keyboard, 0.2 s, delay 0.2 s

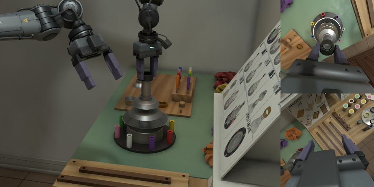R -90 364 950, 49 77 -42, -65 0 -76, 94. L 35 461 1260, 0 100 0, -82 0 -57, 46. Camera 1561, 1 39 92, 100 -2 0

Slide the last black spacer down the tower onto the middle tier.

L> f3 x10
